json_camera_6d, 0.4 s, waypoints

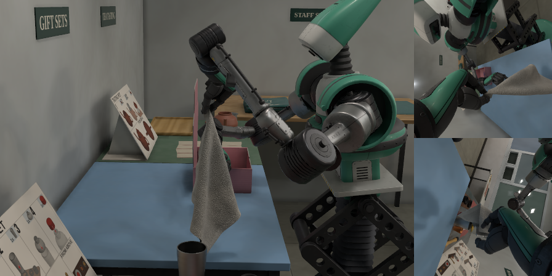R -4 122 1562, -52 62 -58, 81 15 -57, 15, tips 15 26 124, 15 69 125, 6 43 74, -10 40 66, -22 39 60. L 4 -72 1375, -43 69 58, -77 6 -64, 0, tips 16 -37 125, 17 -52 126, 6 -44 66, -10 -42 59, -21 -41 53. Base. Camera 644, 2 -97 -23
{"right": {"position": [-0.004, 0.122, 1.562], "rotation": [0.274, 0.768, 0.580, 0.807, 0.145, -0.573], "gripper": 0.015, "thumb": [0.015, 0.026, 0.124], "index": [0.015, 0.069, 0.125], "middle": [0.006, 0.043, 0.074], "ring": [-0.010, 0.040, 0.066], "little": [-0.022, 0.039, 0.060]}, "left": {"position": [0.004, -0.072, 1.375], "rotation": [0.477, 0.717, -0.507, -0.765, 0.056, -0.641], "gripper": 0.000, "thumb": [0.016, -0.037, 0.125], "index": [0.017, -0.052, 0.126], "middle": [0.006, -0.044, 0.066], "ring": [-0.010, -0.042, 0.059], "little": [-0.021, -0.041, 0.053]}, "base": [0.000, 0.000, 0.000]}

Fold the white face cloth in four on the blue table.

{"right": {"position": [-0.001, 0.123, 1.560], "rotation": [0.237, 0.790, 0.566, 0.837, 0.131, -0.532], "gripper": 0.017, "thumb": [0.015, 0.026, 0.124], "index": [0.015, 0.070, 0.125], "middle": [0.006, 0.043, 0.074], "ring": [-0.010, 0.040, 0.065], "little": [-0.021, 0.039, 0.060]}, "left": {"position": [0.004, -0.072, 1.376], "rotation": [0.418, 0.726, -0.546, -0.818, 0.039, -0.574], "gripper": 0.000, "thumb": [0.016, -0.047, 0.122], "index": [0.018, -0.043, 0.123], "middle": [0.006, -0.044, 0.066], "ring": [-0.010, -0.042, 0.058], "little": [-0.021, -0.041, 0.052]}, "base": [0.000, 0.000, 0.000]}
